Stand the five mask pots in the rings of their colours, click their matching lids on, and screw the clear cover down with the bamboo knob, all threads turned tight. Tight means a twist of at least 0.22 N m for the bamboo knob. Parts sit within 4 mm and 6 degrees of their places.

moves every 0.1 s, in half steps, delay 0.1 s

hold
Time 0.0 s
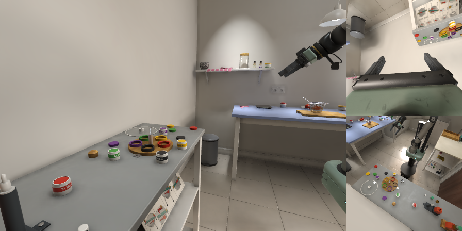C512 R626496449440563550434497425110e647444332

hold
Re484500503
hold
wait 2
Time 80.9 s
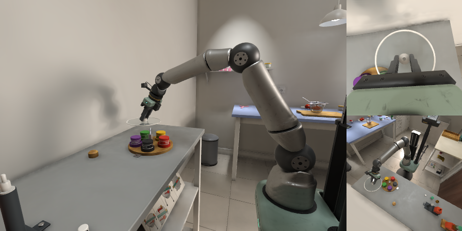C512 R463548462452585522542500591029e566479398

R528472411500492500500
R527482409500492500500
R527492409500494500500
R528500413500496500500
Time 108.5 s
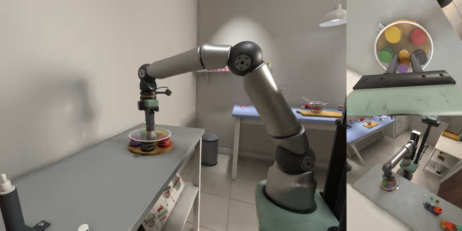C512 R475552425501600499535499406035e554485382

hold
hold
R498498501500498500511
hold
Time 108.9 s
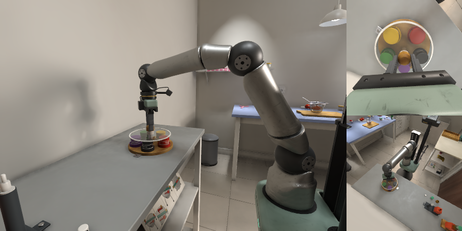C512 R475552425500600500534499406042e554485382

hold
hold
R502502499500492500500
R502502499500454500500
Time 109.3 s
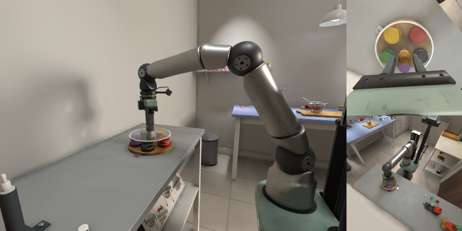C512 R475552426500600500537500407046e554485383

R500500500500412500500
R500498500500394500500
R500498500500392500500
R500500500500392500500
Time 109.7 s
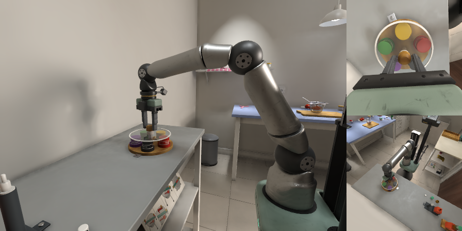C512 R475551425500600500590500456046e556483386

R500502500498390501500
R500500500498390501500
R501498502500390500500
R500500500500392500500
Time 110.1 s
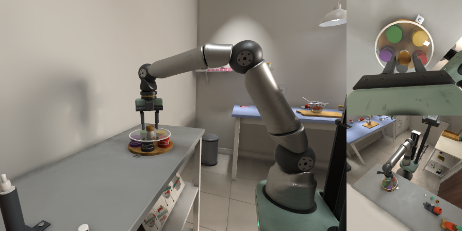C512 R475552425500600500593500537046e558482391

R500500500500392500500
R500500500500390500500
R500500500500390500500
R500500500500392500500e502500509
